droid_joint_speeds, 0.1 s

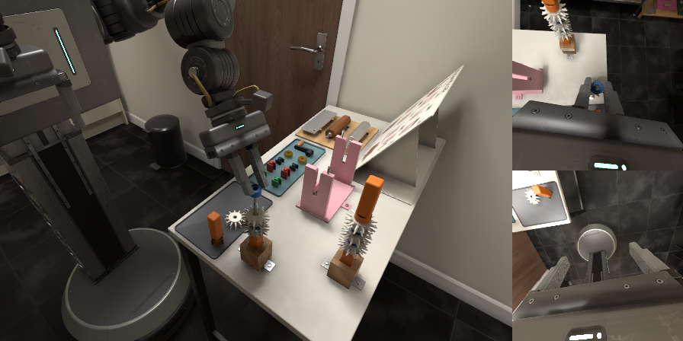R joints 146 14 -118 128 -47 36 -156, 373 -107 335, 0 0 -100, 0 -100 0, 110. L joints 111 16 -113 97 -56 -12 -27, 646 82 229, 52 -16 -84, -30 -96 0, 23. Torso joints 732. Base. Camera 855 -218 562, -44 64 -63, 83 56 -1

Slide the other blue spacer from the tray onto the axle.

[-0.01, 0.00, -0.01, -0.01, 0.00, 0.00, -0.01, 0.00, -0.10, 0.00, -0.03, 0.00, 0.05, -0.10, -0.02, 0.85, 0.001, 0.000, 0.000, 0.00]
